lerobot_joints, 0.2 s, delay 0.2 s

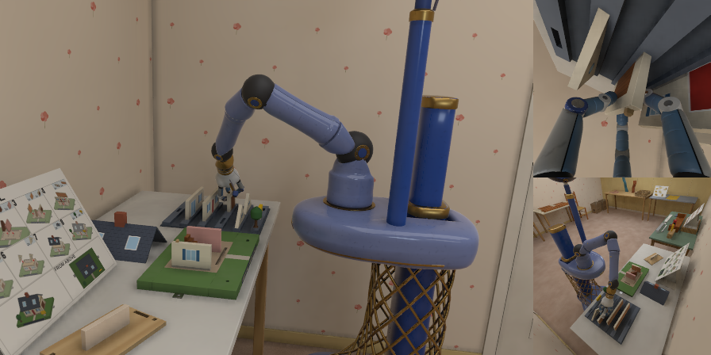R joints 156 -58 131 108 5 21 -11, 492 -259 58, 1 -62 -78, 100 1 0, 22, tips 0 -17 147, 18 11 146, -17 10 146. Torso joints 561. Base. Camera 157 1310 522, 12 -96 -24, -99 -14 5
{"j1.pos": 155.9, "j2.pos": -57.6, "j3.pos": 130.6, "j4.pos": 108.5, "j5.pos": 4.7, "j6.pos": 20.6, "j7.pos": -11.0, "grip.pos": 16, "thumb_x.pos": 0.0, "thumb_y.pos": -17.0, "thumb_z.pos": 146.7, "index_x.pos": 17.9, "index_y.pos": 10.6, "index_z.pos": 146.3, "middle_x.pos": -17.0, "middle_y.pos": 10.2, "middle_z.pos": 146.4, "t1.pos": 561.3, "forward.pos": 0.0, "left.pos": 0.0, "turn_left.pos": 0.0}

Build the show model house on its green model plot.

{"j1.pos": 156.0, "j2.pos": -57.6, "j3.pos": 130.6, "j4.pos": 108.4, "j5.pos": 4.8, "j6.pos": 20.6, "j7.pos": -11.1, "grip.pos": 10, "thumb_x.pos": 0.0, "thumb_y.pos": -17.1, "thumb_z.pos": 146.9, "index_x.pos": 12.0, "index_y.pos": 6.7, "index_z.pos": 146.4, "middle_x.pos": -11.5, "middle_y.pos": 6.1, "middle_z.pos": 146.9, "t1.pos": 561.3, "forward.pos": 0.0, "left.pos": -0.1, "turn_left.pos": 0.0}
